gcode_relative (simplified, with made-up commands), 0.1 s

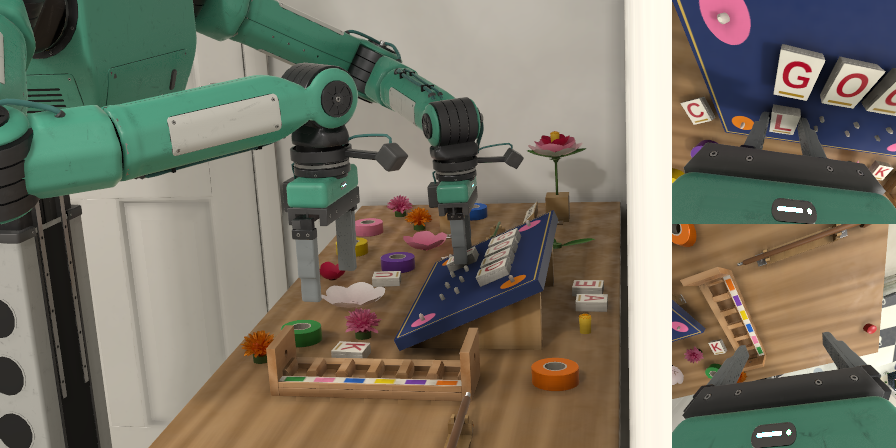R 516 -288 197, -1 -1 -100, 0 -100 1, 110. L 544 222 75, 4 0 -100, 10 -99 0, 43. Base. Camera 972 -1443 578, -35 90 -25, 94 34 -8

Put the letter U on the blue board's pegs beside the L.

T2 G91 G1 X-1.4 Y0.3 Z12.5 A0.0 B0.0 C1.5 S43.0
